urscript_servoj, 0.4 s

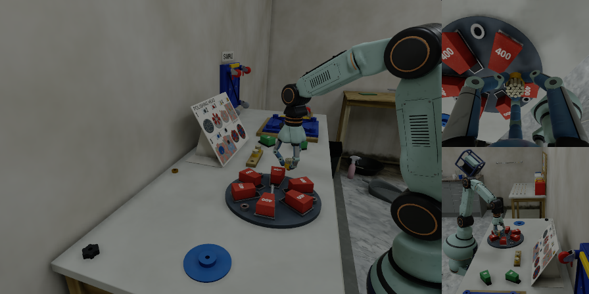R joints 36 -3 112 8 60 141, 322 -210 104, 0 -1 -100, -100 0 0, 25, tips 0 -20 146, 18 10 146, -18 11 146. Torso joints 87. Base. Camera 267 672 499, 32 -88 -36, -94 -34 0
servoj([0.6211, -0.0523, 1.9577, 0.1468, 1.0496, 2.4569])
rq_move(211)
set_thumb([0.000, -0.020, 0.146])
set_index([0.018, 0.010, 0.146])
set_middle([-0.018, 0.011, 0.146])
set_torso([0.087])
set_base([0.000, 0.000, 0.0000])

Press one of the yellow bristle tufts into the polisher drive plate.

servoj([0.5668, -0.2906, 2.2399, 0.1409, 1.0110, 2.5155])
rq_move(238)
set_thumb([0.000, 0.003, 0.133])
set_index([-0.011, -0.005, 0.127])
set_middle([0.010, -0.005, 0.126])
